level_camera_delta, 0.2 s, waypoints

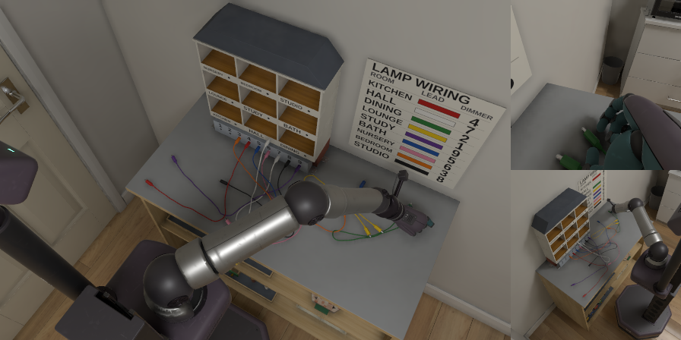R 445 1316 621, 29 87 40, 81 0 -59, 12, tips 17 27 107, 17 66 108, 6 44 74, -10 40 65, -21 39 59. Base. Camera 1327, -4 85 52, 100 5 0

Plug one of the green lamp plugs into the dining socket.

R506515502501493499501t500500500i500500500m500500500r500500500l501500500
